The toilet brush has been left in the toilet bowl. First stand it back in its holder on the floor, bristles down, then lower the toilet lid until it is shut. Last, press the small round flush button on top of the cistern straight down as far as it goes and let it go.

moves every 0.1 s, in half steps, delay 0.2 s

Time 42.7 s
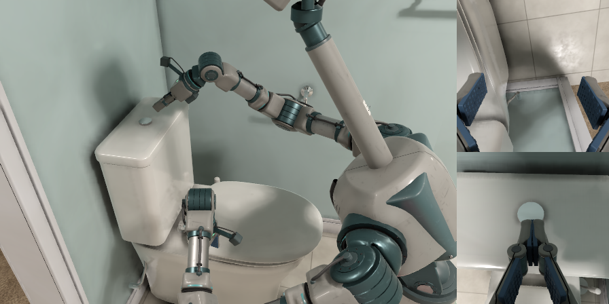C535 R440641515422561513517500599000e544655523 L476716428501600500458500409096e481691354

R492496499
R482498501
R468502502
R460506504
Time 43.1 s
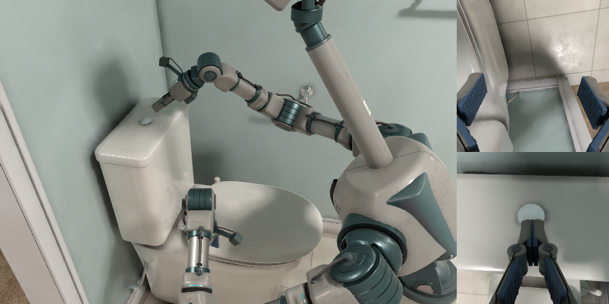C535 R438641516422561513517500599000e543654522 L476716428501600500458500409096e481691354

R464514501
R476522499
R488528502
R498528500
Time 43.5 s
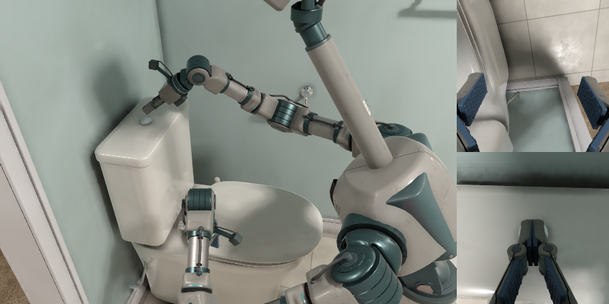C535 R430645516422561513517500599000e540653518 L476717428501600500458500409096e481691354

R502528500
R502528500
R502528500
R502530500
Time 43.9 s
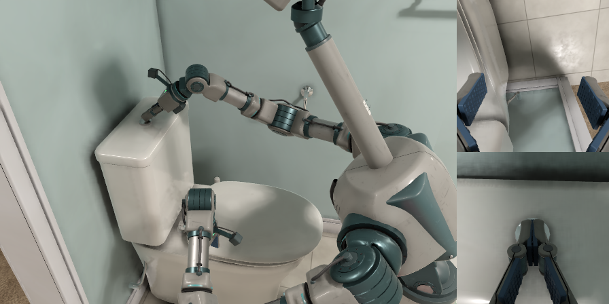C535 R429650517421560514517500599000e541657518 L476716428501600500458500409096e481691354

R502526500
hold
hold
hold
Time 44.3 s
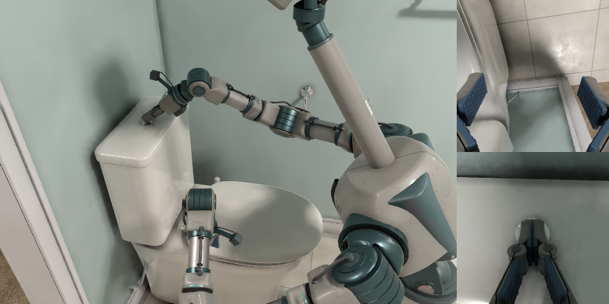C535 R430651516420558514517500599000e541659519 L477716428501600500458500409096e481691354

hold
R502526500
hold
R502530500
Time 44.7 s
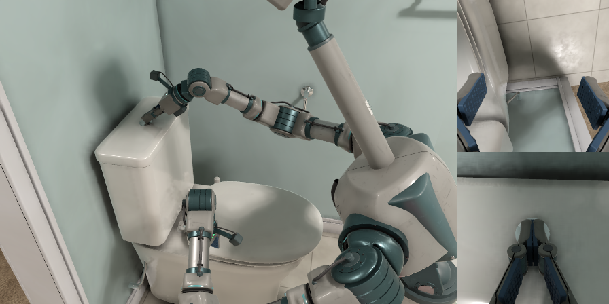C535 R430651516420558514517500599000e541659519 L477717427501600500458500409096e481692354

R502534500
R502536500
R500540500
hold
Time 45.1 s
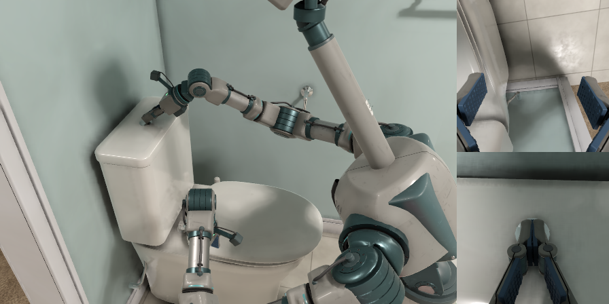C535 R430651516419557514517500599000e542659519 L477716427501600500458500409096e481691354

hold
hold
hold
hold
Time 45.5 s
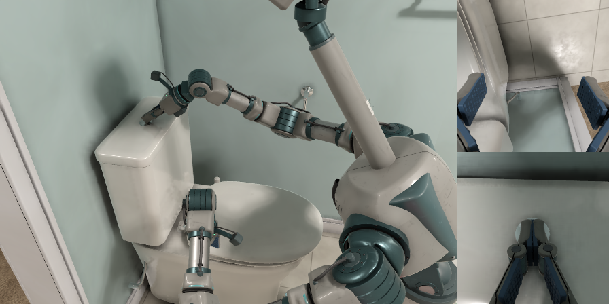C535 R430651516419557514517500599000e542660519 L477716427501600500458500409096e481692354

hold
hold
hold
hold
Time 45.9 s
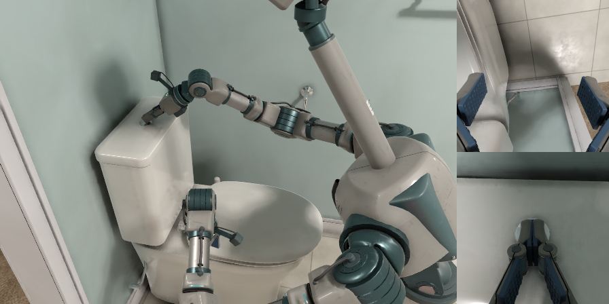C535 R430651516419557514517500599000e542660519 L477716427501600500458500409096e481692354

hold
R502530500
R502520500
R502498500
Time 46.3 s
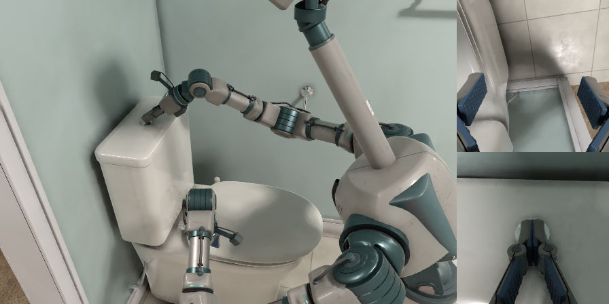C535 R430651516419558514517500599000e542659519 L477716427501600500458500409096e481692354

R502472498499498492510
R508446497499498496508
R516424496500500498540
R529412492500500500540
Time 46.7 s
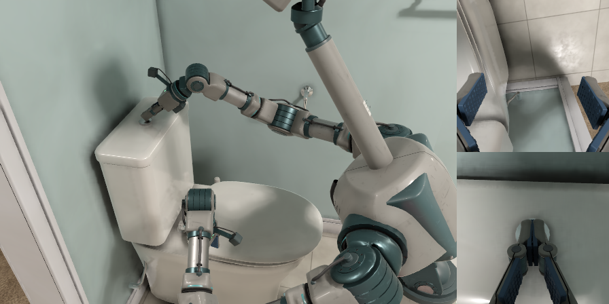C535 R430646517422561513516500599006e540654518 L476717428501600500458500409096e481692354

R542416486500500500540
R558432484500500498540
R568442482500500500540
R566456483500500500521
